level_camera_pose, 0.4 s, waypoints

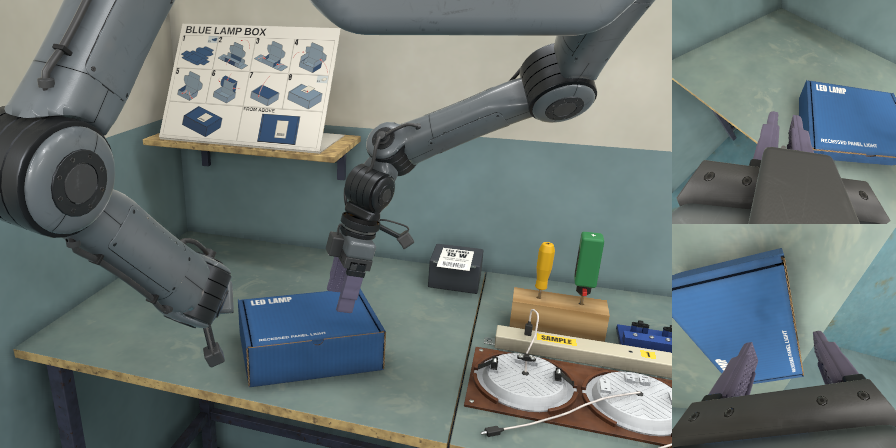R 13 525 1001, -23 97 -5, 22 0 -98, 70. L -218 499 921, -16 52 84, 98 0 18, 16. Base. Camera 687, 0 36 93, 100 -1 0
R503631500477597495522500402070 L446625480484552584598500518016 B500500500

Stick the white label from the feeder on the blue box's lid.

R503631501477597495522500402070 L445625481484552584598500518016 B563522434
